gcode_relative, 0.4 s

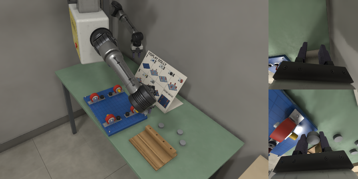R 268 -361 75, 0 -1 -100, 95 -31 0, 37. L 420 210 149, 0 0 -100, 98 -17 0, 36. Base. Camera -208 -1216 1052, 31 71 -63, 93 -36 6

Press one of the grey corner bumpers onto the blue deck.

T1 G91 G1 X-0.3 Y0.3 Z-8.4 A0.5 B-0.1 C0.5 S0.0
